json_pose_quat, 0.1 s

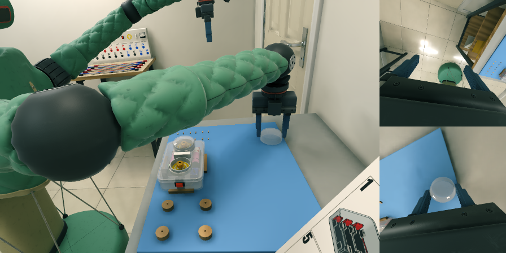R 915 -95 34, 0 0 -100, 98 -18 0, 60. L 763 340 258, 0 0 -100, 0 -100 0, 110. Base. Camera 738 -693 402, -9 87 -48, 99 4 -11
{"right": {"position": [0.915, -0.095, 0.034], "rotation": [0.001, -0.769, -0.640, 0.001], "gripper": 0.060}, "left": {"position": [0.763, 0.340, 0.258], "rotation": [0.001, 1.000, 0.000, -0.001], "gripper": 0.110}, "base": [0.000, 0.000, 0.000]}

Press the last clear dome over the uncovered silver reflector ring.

{"right": {"position": [0.892, -0.109, 0.067], "gripper": 0.050}, "left": {"rotation": [0.000, 1.000, 0.000, -0.001]}}
